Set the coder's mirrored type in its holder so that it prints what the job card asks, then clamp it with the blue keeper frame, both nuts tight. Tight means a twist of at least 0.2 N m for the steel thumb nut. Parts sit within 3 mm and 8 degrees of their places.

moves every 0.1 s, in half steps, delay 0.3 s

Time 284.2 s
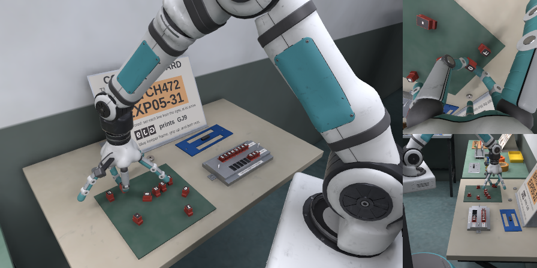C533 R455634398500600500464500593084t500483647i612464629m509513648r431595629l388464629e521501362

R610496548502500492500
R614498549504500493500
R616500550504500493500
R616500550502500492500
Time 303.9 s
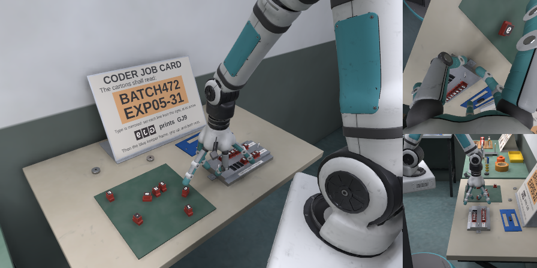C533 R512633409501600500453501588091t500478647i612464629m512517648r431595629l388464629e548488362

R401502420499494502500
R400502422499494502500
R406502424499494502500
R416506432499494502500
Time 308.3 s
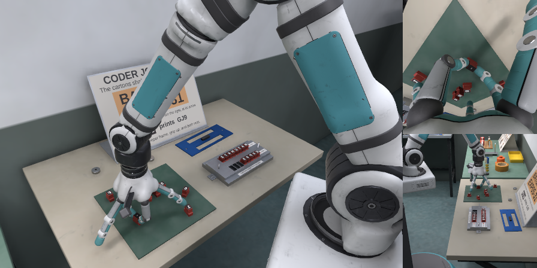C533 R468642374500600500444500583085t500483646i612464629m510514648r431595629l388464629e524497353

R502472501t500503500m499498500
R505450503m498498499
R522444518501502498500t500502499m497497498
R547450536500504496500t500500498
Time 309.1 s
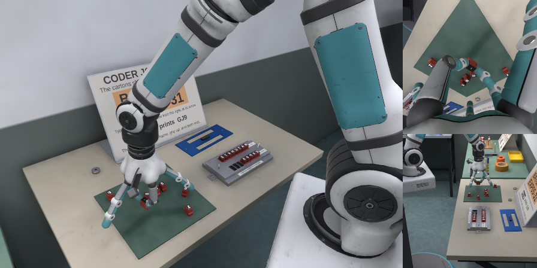C533 R477630382502600500446501584084t500483646i612464629m509513648r431595629l388464629e535490353

R603500580503508490500
R602500582504508488500
R602500582504508488500
R603500580503508490500
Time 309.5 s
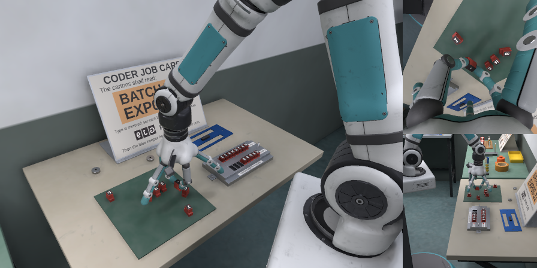C533 R498630398508600501451503587084t500483647i612464629m509513648r431595629l388464629e543488358

R603500580503508490500
R602500582504508491500
R598502577504508491500
R590504571504508491500
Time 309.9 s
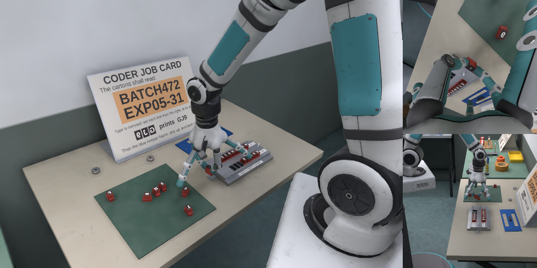C533 R520630416515599501457505590084t500483647i612464629m509513648r431595629l388464629e549488364

R567512553504506491500
R543516535
R521512517
hold
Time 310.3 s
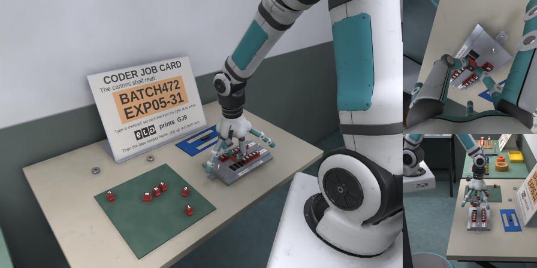C533 R538631430520598502462506592084t500483647i612464629m509513648r431595629l388464629e554490371

hold
hold
hold
hold
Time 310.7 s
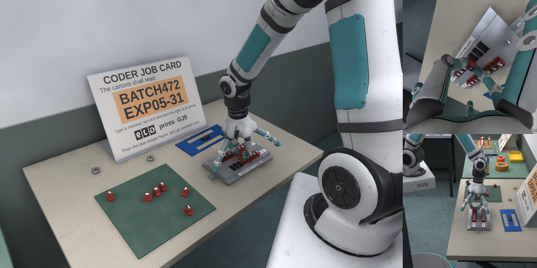C533 R541633433521598503463506593084t500483647i612464629m509513648r431595629l388464629e554491373

R499498497
hold
hold
hold
hold
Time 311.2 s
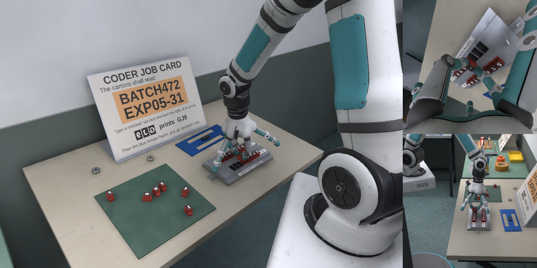C533 R541633432521598503463505593084t500483647i612464629m509513648r431595629l388464629e554491373

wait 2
R501500498501496503500
R501502498502490505500
R503506499
R503512499
R501514498
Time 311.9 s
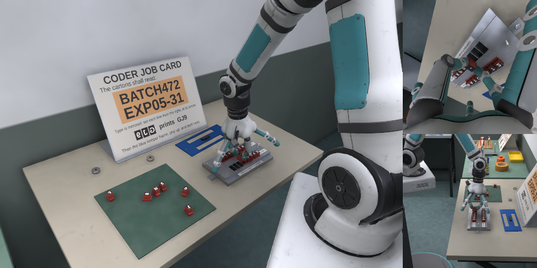C533 R541633432519598505458504591084t500483647i612464629m509513648r431595629l388464629e554491373

R501512498
R501508498
R503506499
R501502498
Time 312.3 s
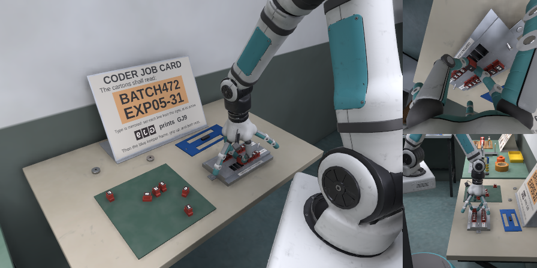C533 R541636432519598505458504591084t500483647i612464629m509513648r431595629l388464629e553492374

hold
R499498497
R499500497
R498500499
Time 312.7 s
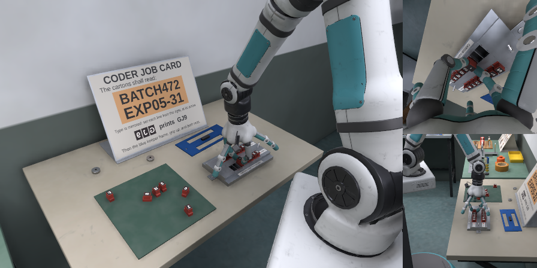C533 R541637432519598505458504591084t500483647i612464629m509513648r431595629l388464629e553492375

hold
R499500502
hold
R500502500
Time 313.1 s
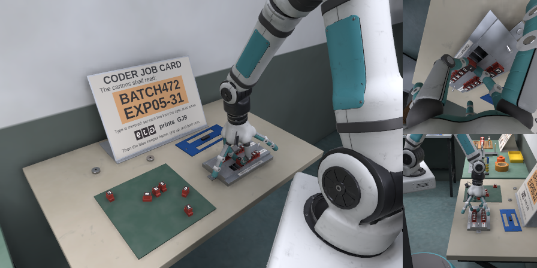C533 R540637432519598505458504591084t500482647i612464629m509513648r431595629l388464629e553492375

R503502499t500502500m499497499
Rt500503500
Rm500496499
Rt500503499
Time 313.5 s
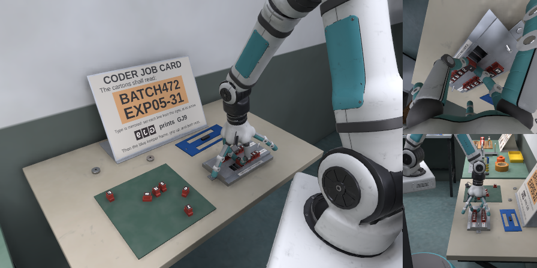C533 R540637432519598504458504591084t500482647i612464629m509513648r431595629l388464629e553493376

Rt500503498
R500500500499500502500t500504498m499496498
R503500499500500504500
R504502500500500509500
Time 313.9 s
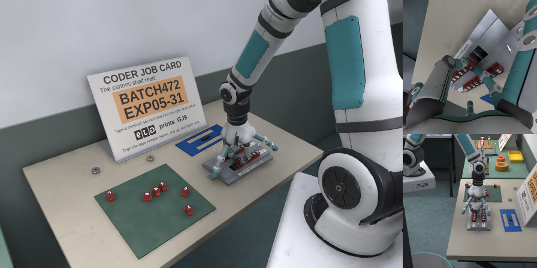C533 R540637432519598505458504591084t500483647i612464629m509513648r431595629l388464629e553493376

R507504499497498516500
R509506500496498522500
R509506500497498523500
R509506500497500521500
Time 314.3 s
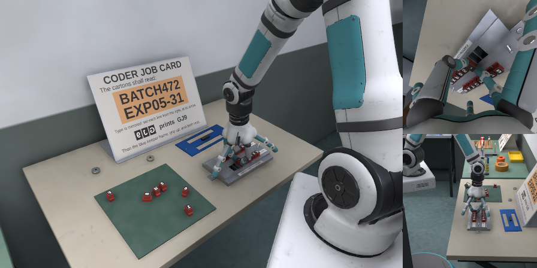C533 R541638432512599503458502591083t500484647i612464629m509513648r431595629l388464629e555493376

R506502501498500513500
R503500499499500506500t500500499m498497499
R501500498
hold
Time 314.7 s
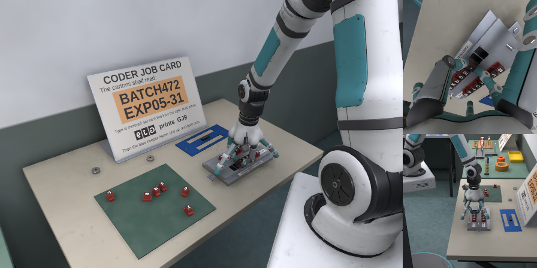C533 R542639433498600501457498590084t500484647i612464629m510513648r431595629l388464629e559492377

hold
Rt500498499m501501500
hold
hold
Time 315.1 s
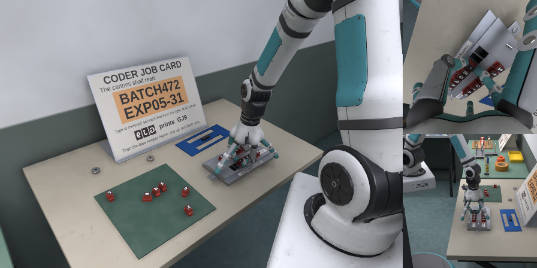C533 R542639433497600501457498590084t500482647i612464629m509512648r431595629l388464629e559492377

Rt500497500m501502500
Rt500498501
Rm502502501
hold
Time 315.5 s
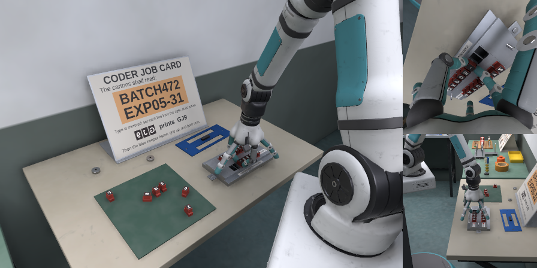C533 R542639433497600501457498590086t500480646i612464629m509513648r431595629l388464629e559492377

hold
Rm501500501
hold
hold
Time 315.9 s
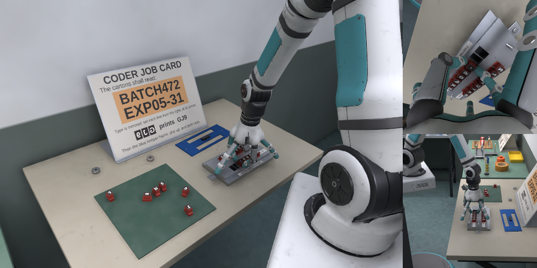C533 R542639432497600501457498590088t500479647i612464629m510514648r431595629l388464629e559492377

R496476498
R486454493m501501501
R455462478m501502500
R423484462501502498500t500499500
R400496453499502497500
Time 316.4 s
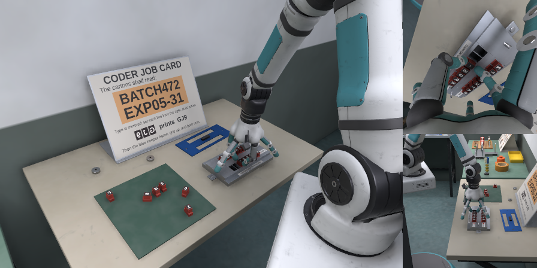C533 R540635432497600501457498590088t500479647i612464629m511514649r431595629l388464629e560490373

R391500450m501501500
R389502450498502499500m501501500
R389500450m501501500
R389500450m501502500
